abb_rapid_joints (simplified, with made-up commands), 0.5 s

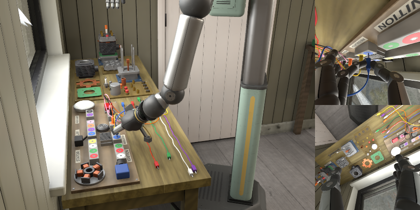R joints 127 -2 -118 79 -68 42 80, 546 40 454, 0 0 -100, 0 100 0, 126, tips 0 -75 145, 23 74 147, 0 74 147, -23 74 147. L joints 38 84 -117 79 38 21 -13, 377 566 70, 69 -32 -65, 43 90 2, 5, tips 0 15 144, 23 -78 145, 0 -8 145, -23 -78 145. Torso joints 909. Base. Camera -32 1587 686, 22 -88 -43, -97 -24 -1
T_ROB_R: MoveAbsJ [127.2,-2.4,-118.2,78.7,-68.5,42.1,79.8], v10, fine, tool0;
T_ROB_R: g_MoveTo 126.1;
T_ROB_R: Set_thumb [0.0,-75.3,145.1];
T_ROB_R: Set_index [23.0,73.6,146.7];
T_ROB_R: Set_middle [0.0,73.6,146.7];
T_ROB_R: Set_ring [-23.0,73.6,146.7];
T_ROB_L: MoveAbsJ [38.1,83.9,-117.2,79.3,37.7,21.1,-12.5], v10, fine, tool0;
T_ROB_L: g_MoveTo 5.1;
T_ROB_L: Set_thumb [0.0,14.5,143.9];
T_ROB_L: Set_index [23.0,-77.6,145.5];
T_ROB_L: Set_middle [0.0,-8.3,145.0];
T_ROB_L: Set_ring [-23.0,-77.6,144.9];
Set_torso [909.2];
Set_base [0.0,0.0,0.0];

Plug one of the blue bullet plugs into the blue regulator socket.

T_ROB_R: MoveAbsJ [127.2,-2.2,-118.1,79.0,-68.5,42.0,79.9], v10, fine, tool0;
T_ROB_L: MoveAbsJ [38.4,84.5,-117.0,79.9,37.2,21.2,-12.9], v10, fine, tool0;
T_ROB_L: g_MoveTo 0.2;
T_ROB_L: Set_thumb [0.0,3.6,139.9];
T_ROB_L: Set_index [23.0,-76.1,146.0];
T_ROB_L: Set_middle [0.0,7.0,138.3];
T_ROB_L: Set_ring [-23.0,-75.6,145.9];
